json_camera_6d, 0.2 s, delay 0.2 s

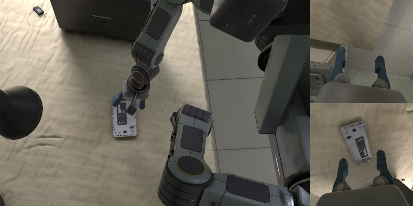R -79 1 1567, -30 51 81, -95 -10 -29, 69. L 81 164 1322, 1 50 87, 100 -3 0, 72. Camera 1411, -1 -54 -84
{"right": {"position": [-0.079, 0.001, 1.567], "rotation": [0.062, 0.856, -0.514, -0.953, -0.103, -0.286], "gripper": 0.069}, "left": {"position": [0.081, 0.164, 1.322], "rotation": [-0.023, -0.865, 0.502, 1.000, -0.026, 0.002], "gripper": 0.072}}

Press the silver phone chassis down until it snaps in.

{"right": {"position": [-0.069, -0.008, 1.550], "rotation": [0.038, 0.901, -0.431, -0.891, -0.165, -0.423], "gripper": 0.072}, "left": {"position": [0.081, 0.164, 1.322], "rotation": [-0.023, -0.865, 0.502, 1.000, -0.026, 0.003], "gripper": 0.072}}
